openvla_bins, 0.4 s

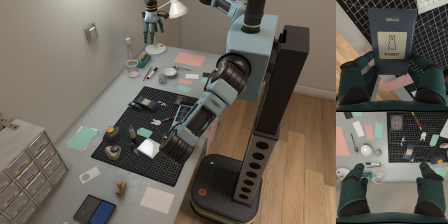R -73 -405 1268, 5 72 70, -38 66 -65, 112, tips 19 -66 131, 19 66 131, -19 66 131, -19 -66 131. L 88 132 1202, 0 74 68, -57 -55 60, 66, tips 18 41 131, 19 -41 131, -19 -41 131, -19 41 131. Camera 1740, -4 -72 -70

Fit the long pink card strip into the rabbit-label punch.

128 128 128 128 128 128 255 128 128 128 128 128 128 128 128 128 128 128 128 152 113 133 131 167 166 117 128 128 128 128 128 128 128 128 128 128 128 128
